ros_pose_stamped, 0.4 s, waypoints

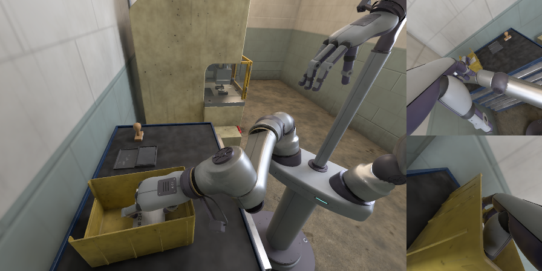R 752 -235 1018, 1 -43 -90, 82 -52 26, 31, tips 17 13 129, 26 89 130, 5 33 86, -11 29 75. L 316 -58 1301, 0 0 -100, -87 50 0, 106, tips 17 12 136, 28 -115 137, 5 -116 138, -18 -116 134. Camera 864 33 1437, -61 -56 -57, -70 72 4
right_pose: {position: {x: 0.7522, y: -0.2352, z: 1.0181}, orientation: {x: 0.865, y: 0.451, z: -0.096, w: 0.198}}
right_gripper: {position: 0.0309}
right_thumb: {thumb_x: 0.0173, thumb_y: 0.0135, thumb_z: 0.1287}
right_index: {index_x: 0.0262, index_y: 0.0891, index_z: 0.1299}
right_middle: {middle_x: 0.0055, middle_y: 0.0326, middle_z: 0.0855}
right_ring: {ring_x: -0.0110, ring_y: 0.0288, ring_z: 0.0752}
left_pose: {position: {x: 0.3156, y: -0.0577, z: 1.3013}, orientation: {x: 0.502, y: -0.865, z: 0.001, w: 0.000}}
left_gripper: {position: 0.1056}
left_thumb: {thumb_x: 0.0165, thumb_y: 0.0121, thumb_z: 0.1358}
left_index: {index_x: 0.0284, index_y: -0.1149, index_z: 0.1373}
left_middle: {middle_x: 0.0055, middle_y: -0.1156, middle_z: 0.1378}
left_ring: {ring_x: -0.0176, ring_y: -0.1160, ring_z: 0.1338}

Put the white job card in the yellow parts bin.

right_pose: {position: {x: 0.7522, y: -0.2351, z: 1.0183}, orientation: {x: 0.865, y: 0.451, z: -0.096, w: 0.198}}
right_gripper: {position: 0.0335}
right_thumb: {thumb_x: 0.0173, thumb_y: 0.0115, thumb_z: 0.1327}
right_index: {index_x: 0.0262, index_y: 0.0914, index_z: 0.1339}
right_middle: {middle_x: 0.0055, middle_y: 0.0325, middle_z: 0.0858}
right_ring: {ring_x: -0.0109, ring_y: 0.0283, ring_z: 0.0756}
left_pose: {position: {x: 0.3155, y: -0.0577, z: 1.3012}, orientation: {x: 0.502, y: -0.865, z: 0.000, w: 0.000}}
